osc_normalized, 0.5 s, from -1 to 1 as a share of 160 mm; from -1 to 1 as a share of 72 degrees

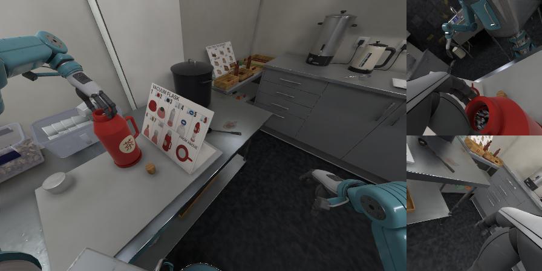R 429 -266 122, 0 0 -100, 100 0 0, 96, tips 15 -12 123, 21 106 124, 4 106 125. L 476 494 284, 0 0 -100, 11 99 0, 64, tips 16 -7 124, 22 -87 125, 4 -87 125. Base. Head 14 43. Camera 147 20 573, 71 18 -68, 25 -97 0

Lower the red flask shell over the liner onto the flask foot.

[0.000, 0.000, 0.000, 0.000, 0.000, 0.000, -1.00, 0.000, 0.000, 0.000, 0.000, 0.000, 0.000, 0.000, 0.000, 0.000, -0.011, -0.008, 0.001, 0.001, 0.005, 0.724, -0.64, -0.008, 0.041, 0.000, -0.006, -0.055, 0.000, 0.001, -0.061, 0.001, 0.000, 0.000, 0.000, 0.000, 0.000]
